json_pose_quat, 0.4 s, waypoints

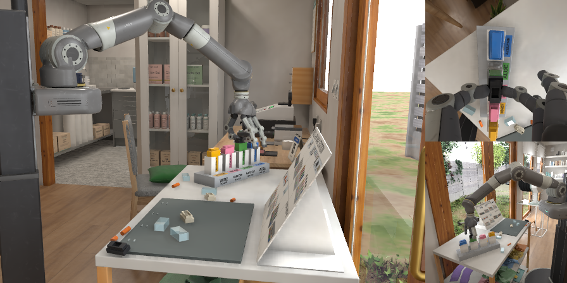R 738 46 145, 1 -3 -100, 38 -92 3, 20, tips 0 -25 157, 30 94 176, 0 19 160, -30 95 176. Base. Camera -69 -1455 438, 41 90 -17, 91 -41 1
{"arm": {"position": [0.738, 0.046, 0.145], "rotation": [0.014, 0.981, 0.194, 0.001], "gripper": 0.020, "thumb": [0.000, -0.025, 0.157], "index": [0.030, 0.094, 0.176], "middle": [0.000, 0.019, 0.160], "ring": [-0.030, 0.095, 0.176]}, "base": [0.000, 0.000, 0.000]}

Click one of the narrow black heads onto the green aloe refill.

{"arm": {"position": [0.738, 0.046, 0.134], "gripper": 0.022, "thumb": [0.000, -0.026, 0.157], "middle": [0.000, 0.021, 0.160]}}
